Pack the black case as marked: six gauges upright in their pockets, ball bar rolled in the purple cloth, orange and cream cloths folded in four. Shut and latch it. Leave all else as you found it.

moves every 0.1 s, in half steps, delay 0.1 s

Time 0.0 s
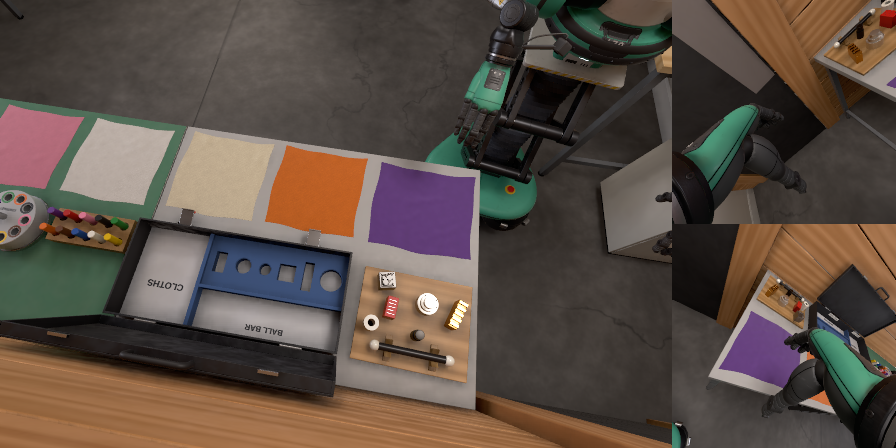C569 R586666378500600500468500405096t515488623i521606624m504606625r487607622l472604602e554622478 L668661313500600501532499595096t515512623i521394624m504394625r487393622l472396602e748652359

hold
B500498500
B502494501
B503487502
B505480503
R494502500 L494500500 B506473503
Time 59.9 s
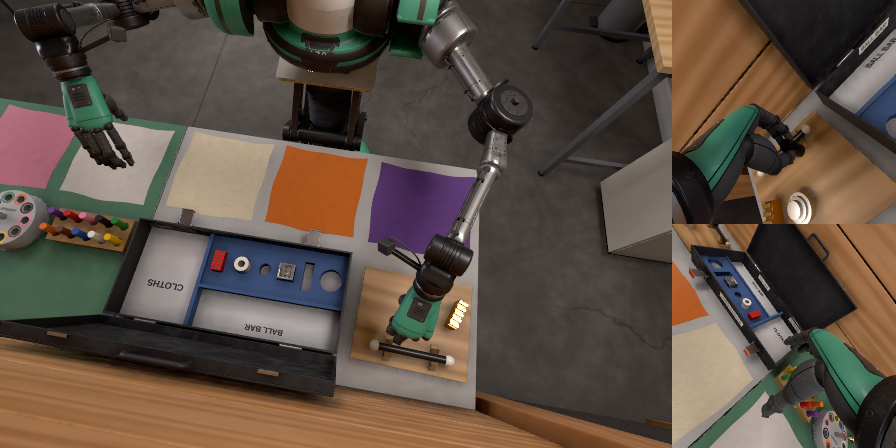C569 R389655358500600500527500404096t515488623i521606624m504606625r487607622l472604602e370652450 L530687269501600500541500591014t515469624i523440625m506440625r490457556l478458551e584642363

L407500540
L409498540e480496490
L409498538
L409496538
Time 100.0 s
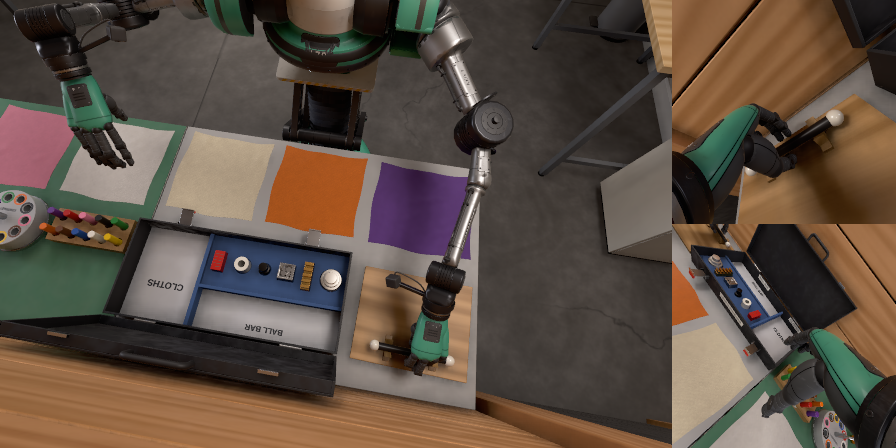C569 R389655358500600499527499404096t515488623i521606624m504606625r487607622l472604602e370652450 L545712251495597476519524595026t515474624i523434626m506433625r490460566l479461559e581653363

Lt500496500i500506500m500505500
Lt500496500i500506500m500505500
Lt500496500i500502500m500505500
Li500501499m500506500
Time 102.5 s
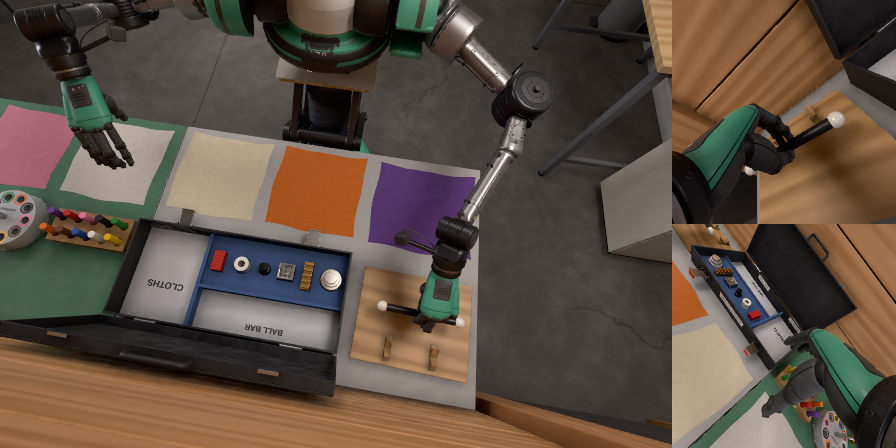C569 R389655358500600500527499404096t515488623i521606624m504606625r487607622l472604602e370652450 L550699276497598482519518596012t515467624i524441626m506440625r490458556l478458551e605645381

L520504600512500498500
L518502600512500498500
L518502602510500498500
L518504602512500498500
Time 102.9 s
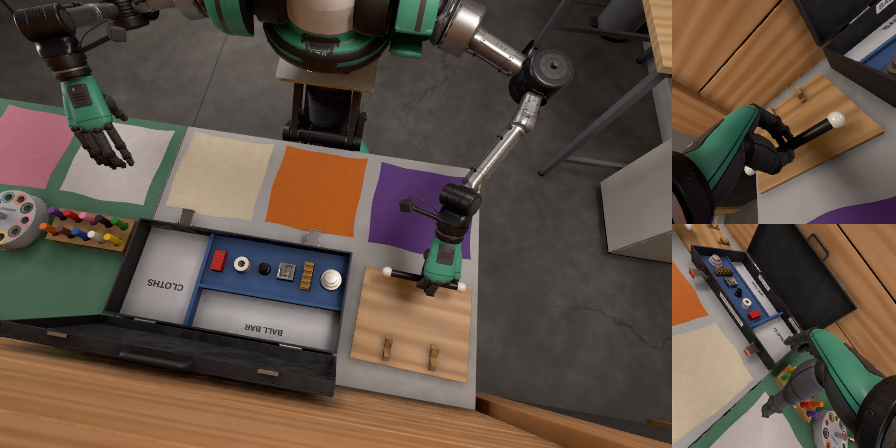C569 R389655358500600500527499404096t515488623i521606624m504606625r487607622l472604602e370652450 L554700296498599489519512597012t515467624i524441626m506440625r490458556l478458551e614641394

L520504602512500498500
L520504600512498500500
L520504600510498500500t505471488r500499499
L518504602512500498500
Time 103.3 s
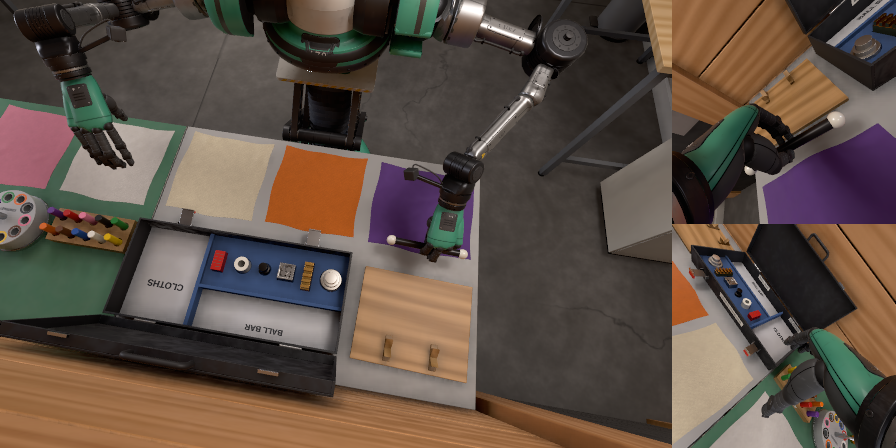C569 R389655358500600500527499404096t515488623i521606624m504606625r487607622l472604602e370652450 L559700317499600495518505598012t515467624i524441626m506440625r490458556l478458551e620635408

L514504584510500498500
L509502548
hold
hold
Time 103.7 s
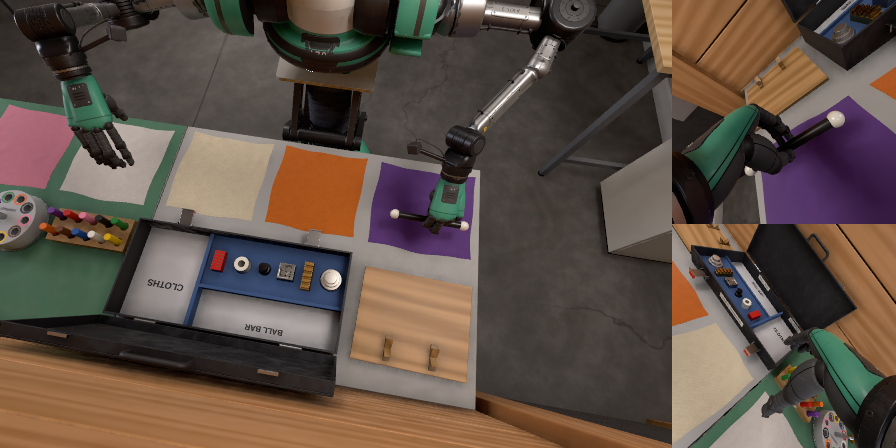C569 R389655358500600499527499404096t515488623i521606624m504606625r487607622l472604602e370652450 L561701331500600499518501598012t516467624i524441626m506440625r490457556l478458551e622631416

hold
L500500500
hold
hold
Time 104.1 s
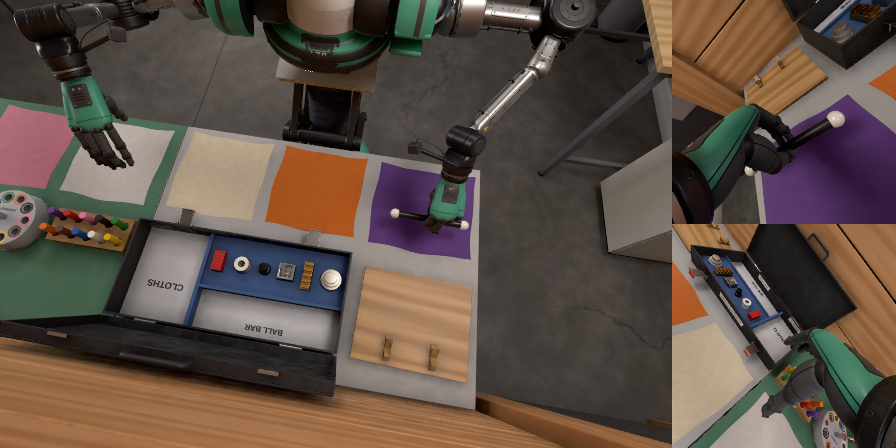C569 R389655358500600500527499404096t515488623i521606624m504606625r487607622l472604602e370652450 L561701330500600500518500598012t516467624i524441626m506440625r490457556l478458551e622631416

L498498500
L496498500 B499501500
L496498500 B499502500
L496500500 B499503500
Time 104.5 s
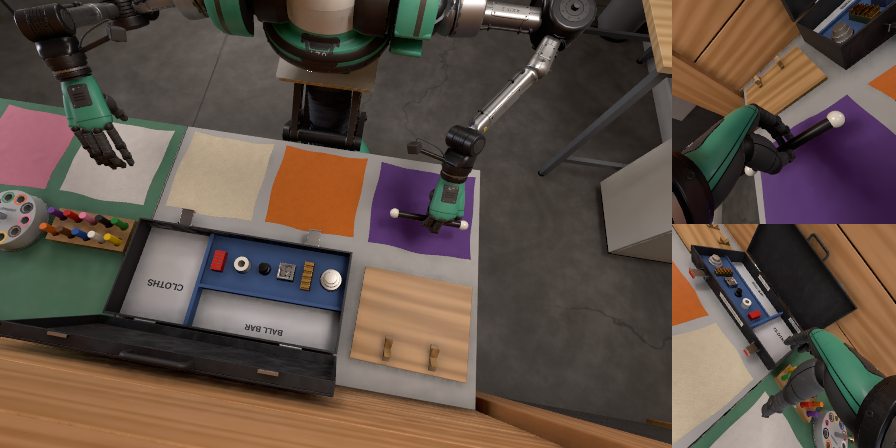C569 R389655358500600500527499404096t515488623i521606624m504606625r487607622l472604602e370652451 L561701330500600500518500598012t516467624i524441626m506440625r490457556l478458551e622631416

L494500498 B499504500
L492500498 B498504500
L490498498 B498505500
L488498498 B498505500
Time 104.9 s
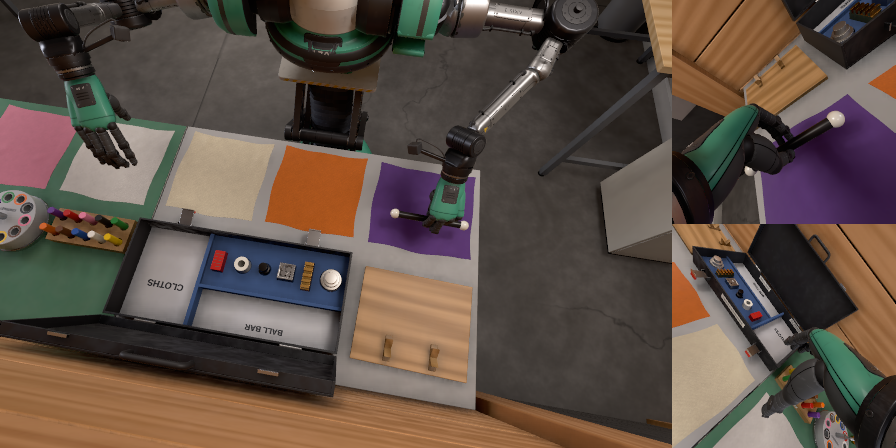C569 R391655358500600500527500404096t515488623i521606624m504606625r487607622l472604602e372652451 L561701330500600500518500598012t516467624i524441626m506440625r490457556l478458551e624632415

L488498498 B497506500
L488498496 B497506500
L486498496 B497508500
L484498496 B497508499
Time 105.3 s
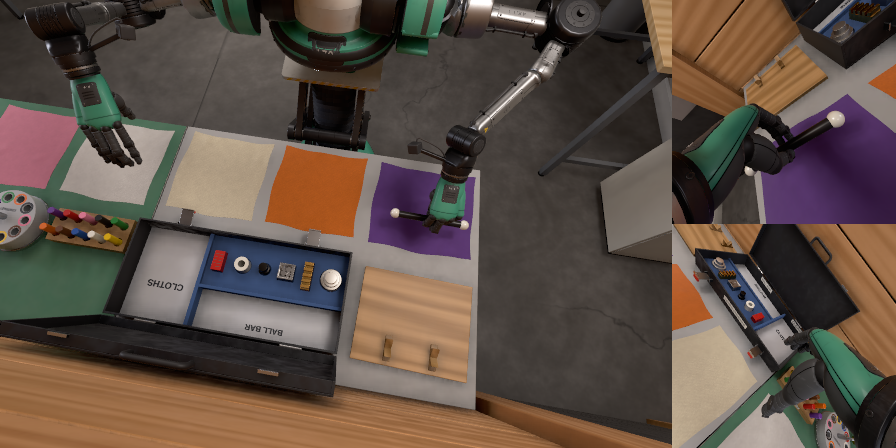C569 R393655359500600499527499404096t515488623i521606624m504606625r487607622l472604602e374652452 L561701330500600500518500598012t516467624i524441626m506440625r490457556l478458551e626633413

L482500496 B496509499
L482498496 B496509500
L480498496 B496510500
L480498494 B495510500
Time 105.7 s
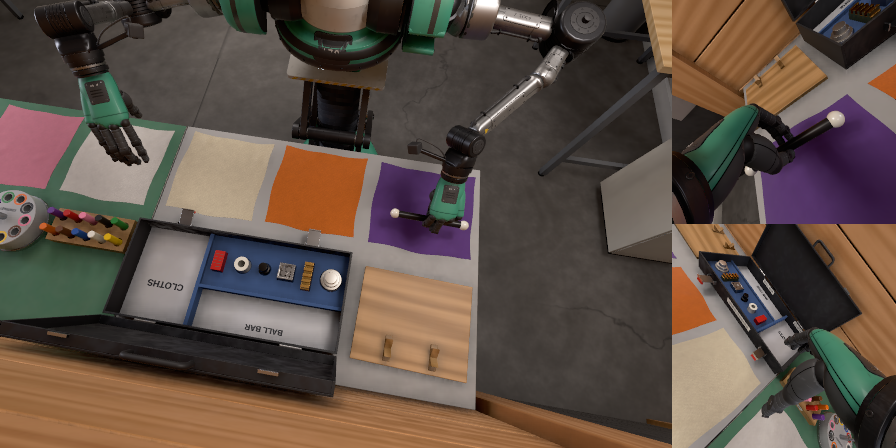C569 R397655360500600499527499404096t515488623i521606624m504606625r487607622l472604602e378652453 L561701330500600500518500598012t516467624i524441626m506440625r490457556l478458551e629635410

L478498494 B495511499
L476498495 B495512500
L476498495 B495512500
L476500493 B494512500
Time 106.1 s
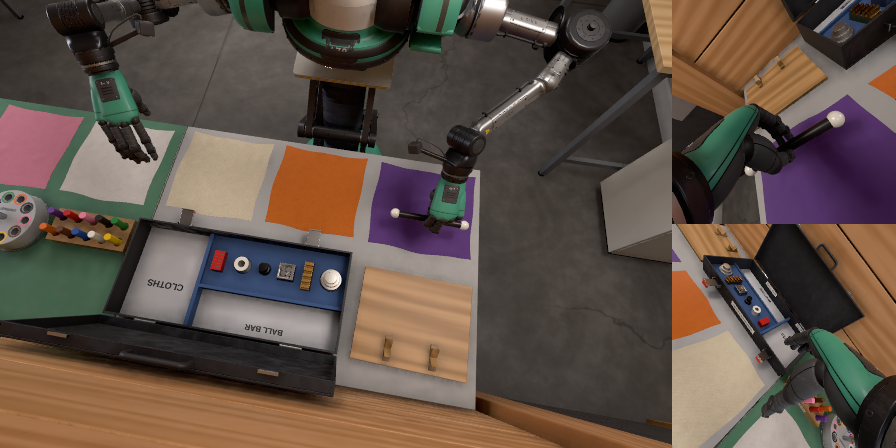C569 R402655362500600499527499404096t515488623i521606624m504606625r487607622l472604602e383652454 L562701330500600500518500598012t516467624i524441626m506440625r490457556l478458551e633637407

L474498493 B494513499
L472498493 B494514499
L472498493e489506472 B494514500
L472500491 B494514500
